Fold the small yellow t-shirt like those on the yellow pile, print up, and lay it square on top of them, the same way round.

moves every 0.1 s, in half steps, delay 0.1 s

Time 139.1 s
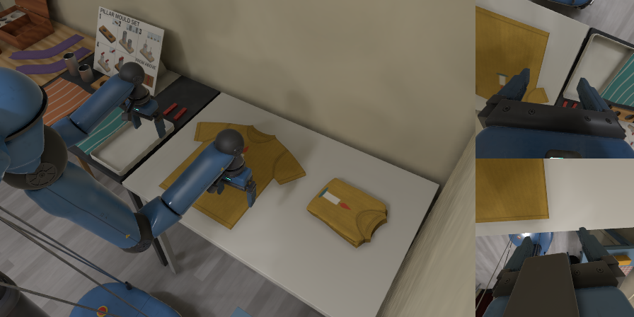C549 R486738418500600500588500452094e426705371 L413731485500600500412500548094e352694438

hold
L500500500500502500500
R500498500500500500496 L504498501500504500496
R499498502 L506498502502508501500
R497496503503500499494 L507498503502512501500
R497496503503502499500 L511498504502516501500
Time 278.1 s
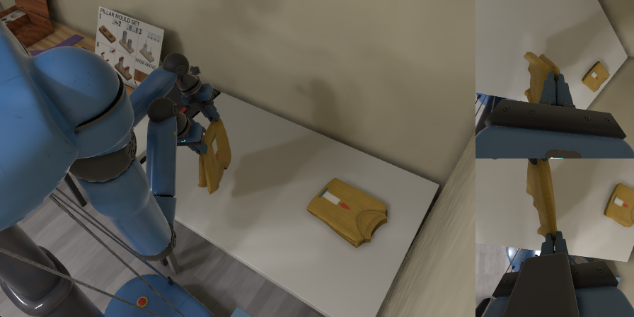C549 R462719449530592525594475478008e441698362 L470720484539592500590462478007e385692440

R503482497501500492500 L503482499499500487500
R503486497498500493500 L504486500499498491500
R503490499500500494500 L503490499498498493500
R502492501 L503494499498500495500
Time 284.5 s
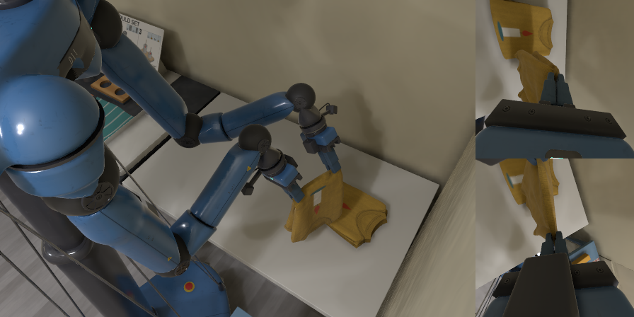C549 R530714399546589493559464428007e452696351 L557714421542584465553446434006e456690442

R537500504496498500500 L533500509499496497500
R536500506 L533500509497496497500
R536498506498498499500 L535500509496496499500
R536498506497496501500 L535498509496496499500
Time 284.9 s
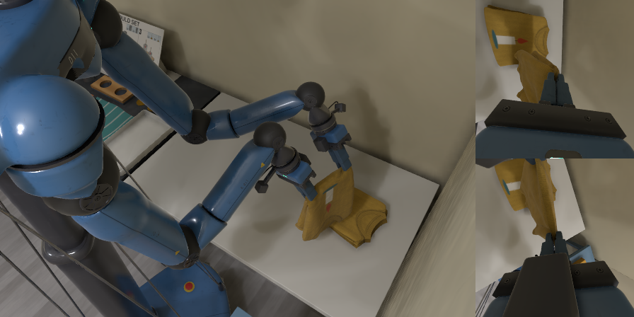C549 R538714400546589492560463429007e457695355 L565714423544583465554444437006e461688443

R538500506497496501500 L535500509499496497500
R539500505498498499500 L535500509499496497500
R537500504498498499500 L533498509497496497500
R536500506497498501500 L533498509
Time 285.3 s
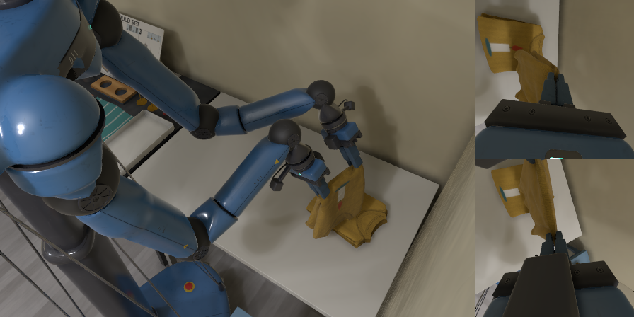C549 R547714401545589491562462431007e463693358 L573714425546581465555443440006e467684444

R536498506496498500500 L535500509499498497500
R538498506496496499500 L535500509497496497500
R536500506498496499500 L533500509496496499500
R537500504497498501500 L533500509498496499500
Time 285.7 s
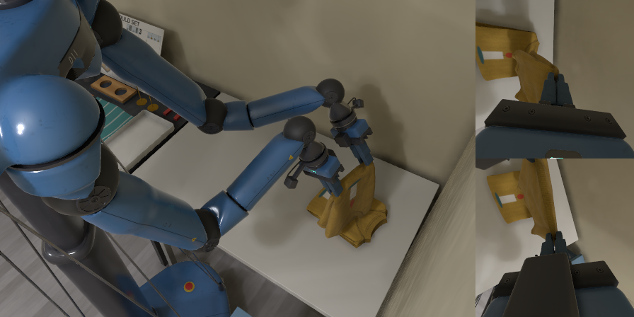C549 R554714402545589490563460434007e469690361 L580715427548580464555441442006e473680445

R539498505497498501500 L536498508499496497500
R536500506497498501500 L536498508497496497500
R536500506498498499500 L533498509497496497500
R536498506498496499500 L532500511497496497500
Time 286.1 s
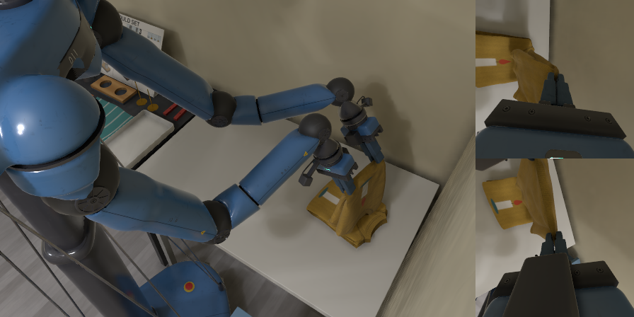C549 R564714403544589489565459436007e475686364 L589715429550578464556438445006e479675446

R533498504 L531500510
R528498505498498499500 L527498508498498499500
R525498503497498501500 L524498505498496499500
R523500502497498501500 L520498504
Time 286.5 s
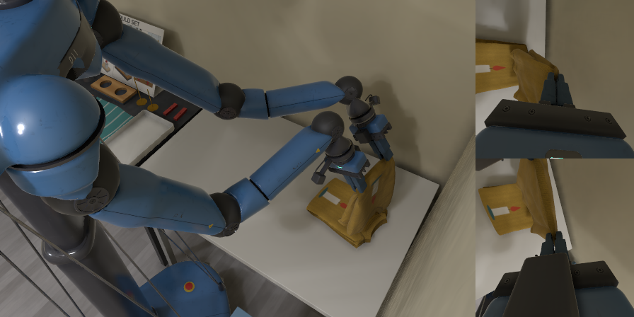C549 R570714404545589489566459438007e481682367 L595715431552577464557437447006e484669447

R518498503 L516498504499498497500
R514498501 L514498503
R510498502 L509500504
R506500502498498499500 L506498502
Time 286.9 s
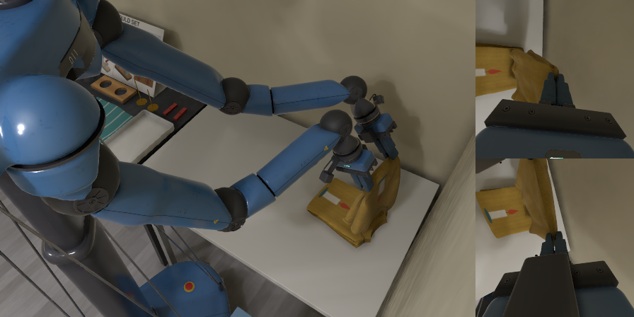C549 R575714405544589488567458439007e484679368 L599715431553577464557436448006e488666447

R502500501 L502500501
hold
hold
hold
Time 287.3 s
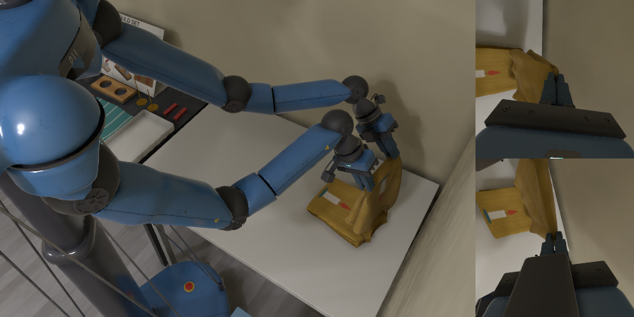C549 R576715405544589488568458440007e485679369 L600715432553576464557436448006e489664447

hold
hold
R498498499 L498498499
hold
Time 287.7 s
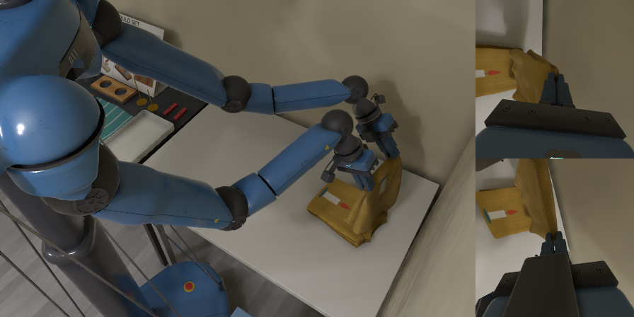C549 R576714405545589488568458440007e485679369 L600715432553576464557436448006e489664447

hold
hold
hold
R498498499
Re502512501 L500498500e498514499
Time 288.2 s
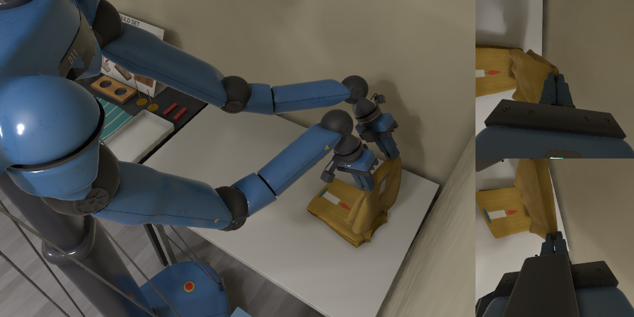C549 R576714405545589488568458440007e485679368 L599715432553576464557436448006e488665447

R500498500e503518503 Le498524499
Re505522504 L497498501e498530499
R500496500e507524505 L500496500e500530500
Re507528505 L500498500e502534501
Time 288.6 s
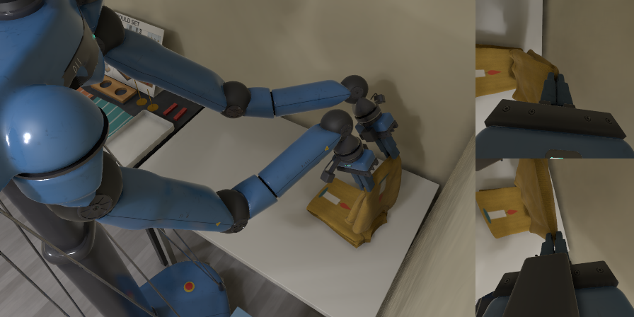C549 R575714405545589488567458440007e485682369 L599715432553577464557436448006e488669447

Re509530506 Le502534501
Re509530506 Le502536501
Re510530506 Le504536501
Re510530506 Le504536501
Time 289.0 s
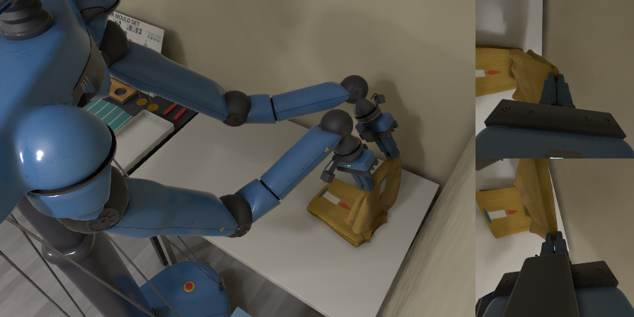C549 R575714405545589488568458440007e487689370 L599715432553576464557436448006e489677447

Re510528506 Le506534500
Re510526506 L500498500e506530500
Re510524506 Le506528500
Re509520506 Le504524500
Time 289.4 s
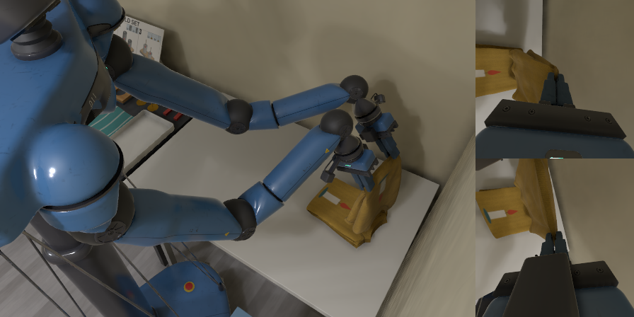C549 R576714405545589488567458440007e489695371 L599715432553576464557436448006e490684447

R498500499e507516505 Le504520501
Re505512504 L498500499e502514501
Le502510501
R500500500 L500500500
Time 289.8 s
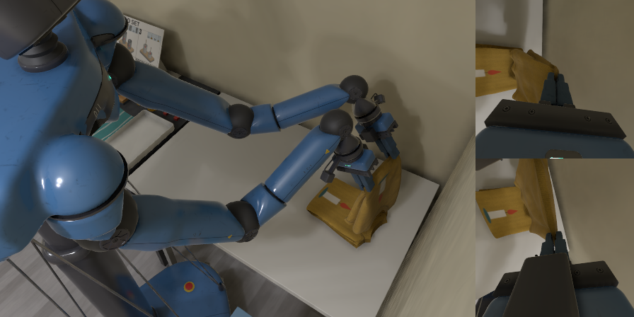C549 R575714405544589488568458440007e491699373 L599715432553576464557436448006e490689448

hold
hold
hold
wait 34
R501500498 L501498498498498499500
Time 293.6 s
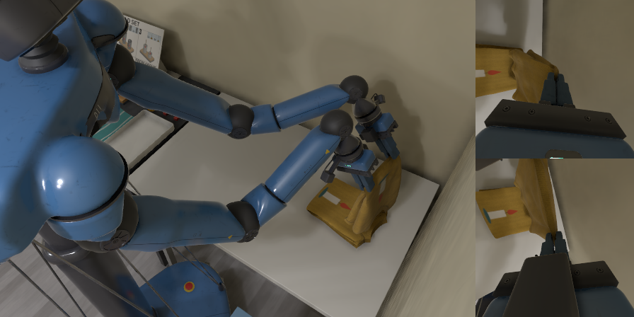C549 R576714405545589488568458440007e491700373 L599715432553576464557436448006e491689448

R501500496 L501500496
R505500493 L505500493
R510500491501500498500 L508500490499500497500
R513500488 L513500488
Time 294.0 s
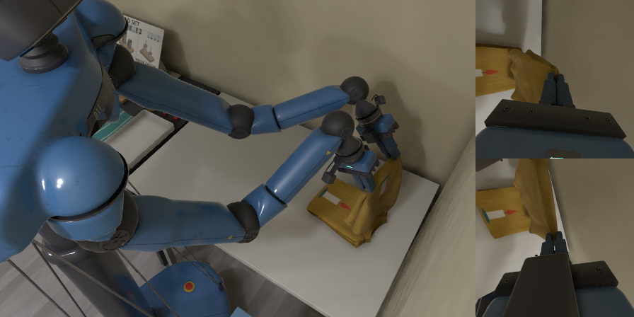C549 R576715404545589488567458440007e491700372 L600715431554576464557435449006e491689447

R514500486498500499500 L514500486499498497500
R517500485 L517500485499498497500
R517502483499500497500 L517504485497500497500
R517504483 L517502483497500497500
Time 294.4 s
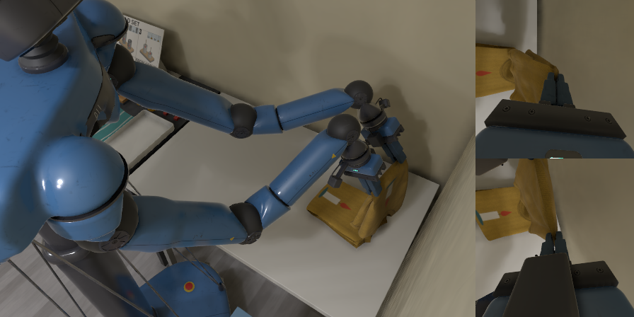C549 R580715401545588487567457440007e493699371 L603715428555575463556434450006e492687446

R515504482 L517502483499498497500
R515504482498500499500 L517504483499500497500
R517504485499500497500 L517506485500500496500
R516506487499500497500 L516504487
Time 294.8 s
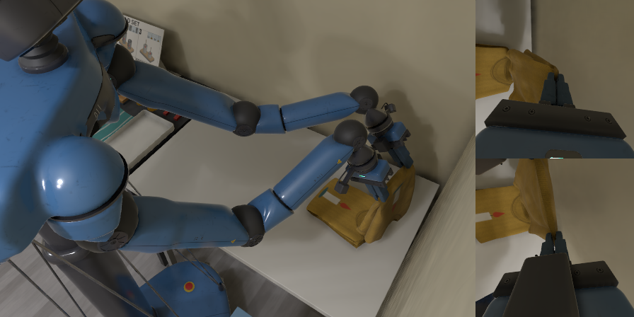C549 R584716397546588487567456440007e494699369 L608717424557573462555432452006e495684444

R514506486 L514506486497500497500
R515508484498500499500 L514508486
R515512484 L517512485497500497500
R517516485499500497500 L517514485
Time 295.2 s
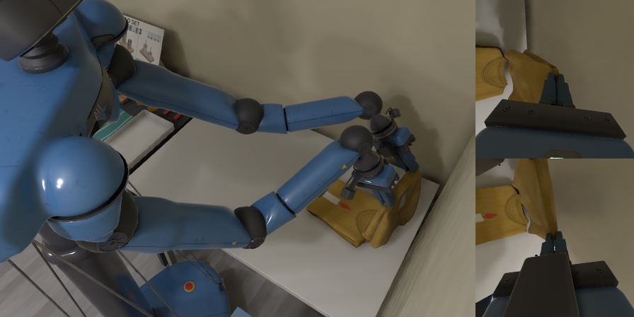C549 R587718394547587486566455441007e495698368 L611718421559571461553430453006e497680443

R516516487 L514516486499500497500
R511518487 L511518487
R508520490 L510518491498500499500
R504518495498500499500 L504518495
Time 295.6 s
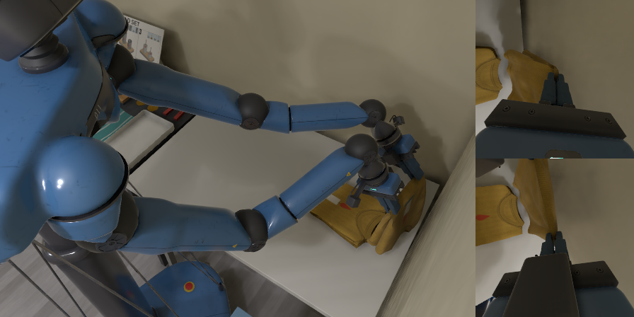C549 R591722391548587485566454441007e496699366 L615723418560570460552429453006e499675442

R500518500 L500518500
R497520503 L497520503
R494520504 L495518507
R491518507 L493520508
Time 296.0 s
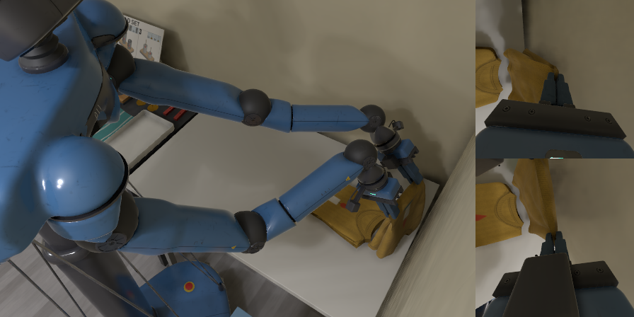C549 R591727391548586485566453441007e495700366 L615727418560569460552428454006e501672442

R491516507 L491518507
R490516509 L488516508
R488514508 L487514510
R485510511 L487508512
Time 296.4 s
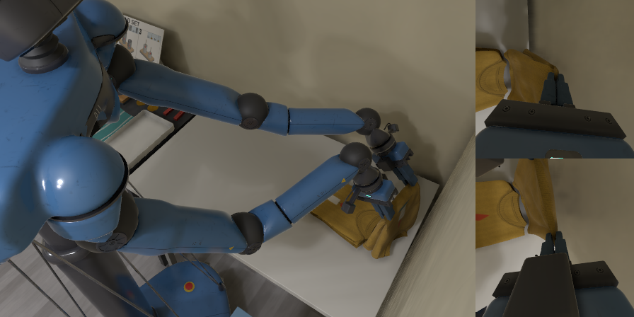C549 R589731393548586485566453441007e493701366 L613731420560569460552428454006e499675443

R484506513 L484506513
R483504517501500498500 L482506514
R480504518499500497500 L481504516
R478506517 L480504518
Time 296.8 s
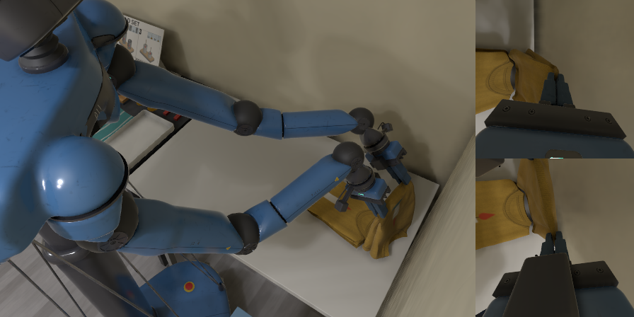C549 R585733396549586485565453441007e490703367 L609733423560569460552428454006e495683444

R478506517 L480506518
R481506516498500499500 L480508518
R481508516 L481510516
R481510516 L481510516499500497500
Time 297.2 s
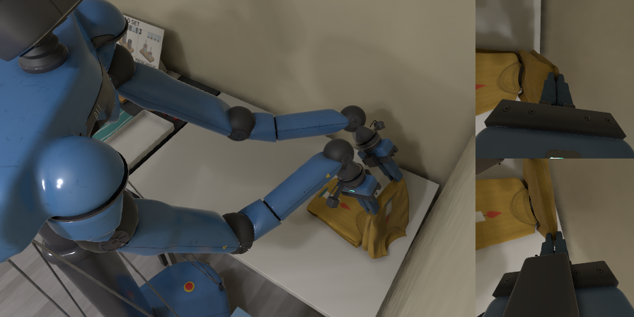C549 R581734400549586484565451442007e487705368 L605735427560569460552428454006e490689446

R481512516 L481512516
R481514516499500497500 L481514516
R480514518 L481512516
R480514518 L480514518498500499500
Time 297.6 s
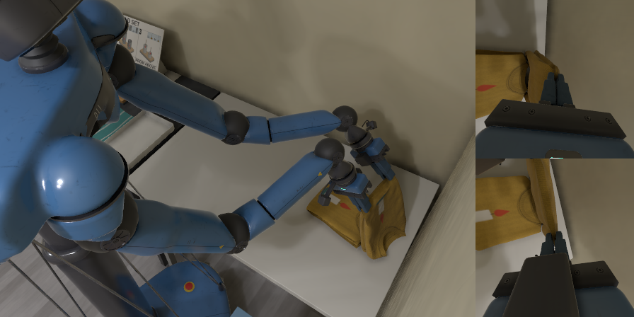C549 R577737403550585483565451442007e484706369 L601737430560569460551428454006e486695448

R481514516 L483514517
R481514516 L481516516
R481514516 L481514516
R483516515 L482516514
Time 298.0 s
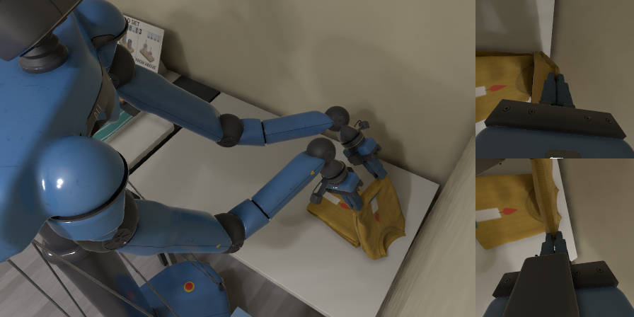C549 R573740408550585483565450442007e481708370 L597741434561568459551427455006e482699449

R483516515498500499500 L483516515499500497500
R482516514 L483516517
R482516514 L483514517
R482516514501500498500 L482516512
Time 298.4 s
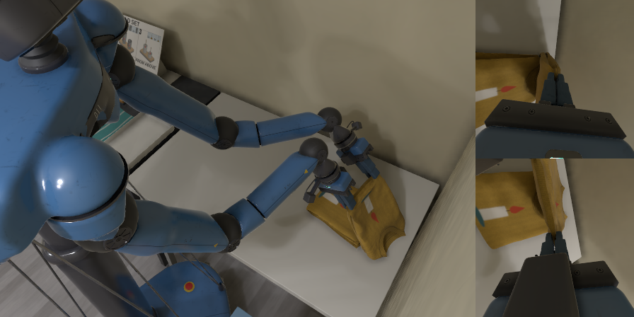C549 R569744411550585482564450442007e479709371 L593744438561567459550426455006e478703451

R483516515 L484516513
R486514514498500499500 L486514514498500499500
R487512512 L487514512
R490510509 L490512509
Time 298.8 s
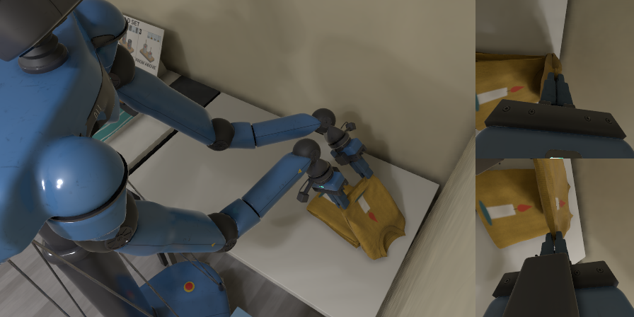C549 R565748414551584482564449442007e477709372 L589748441561567458550426456006e475705452

R491510505 L491508507
R492506503 L494506504
R494504504 L495504502
hold
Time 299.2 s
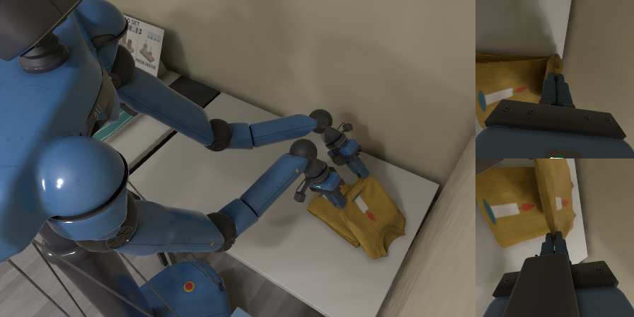C549 R564750415551584482564449443007e476710372 L588750442561567458550426455006e473706452

hold
hold
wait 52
R497500501 L497500501
R497502503 L497502503
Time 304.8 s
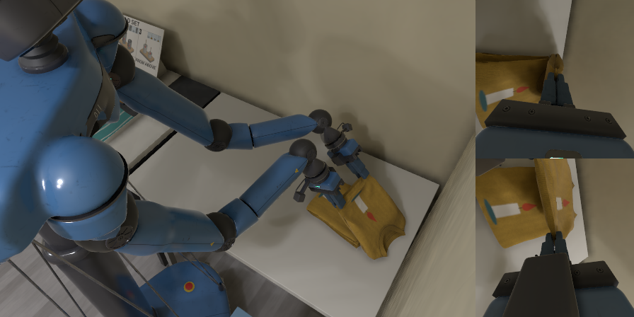C549 R564750416551584482564449442007e476710372 L588750442562567458550426455006e473707453

R493504506 L493504506499498497500
R491504507 L491506507
R488508508499500497500 L487508510
R487510510 L487510512
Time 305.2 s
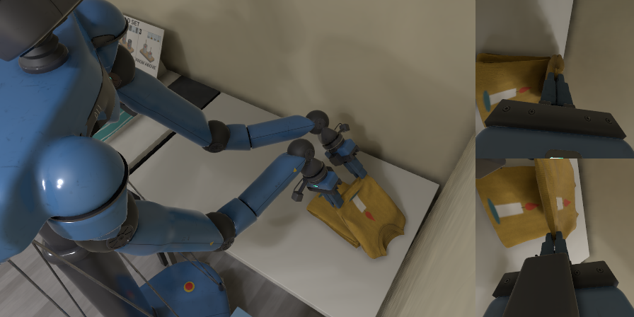C549 R562751417551584482564449442007e475710372 L586751443563566458550425456006e471708453

R485510511 L487512512498502499500
R484510513 L487510512
R486514514 L487512512499500497500
R487514512 L487512512
